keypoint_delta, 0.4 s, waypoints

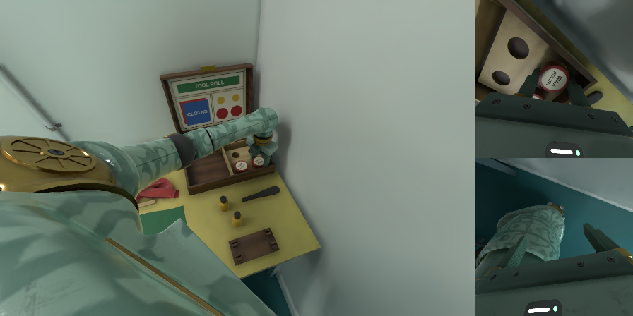R 228 782 -110, 0 100 0, 75 0 -66, 110. L 87 575 485, 0 100 0, 71 0 -71, 54. Base. Head 41 49. Camera 1389, 0 75 66, 100 0 0

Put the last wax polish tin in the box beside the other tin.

R500500500 L501500500509501488488501509 B500500499
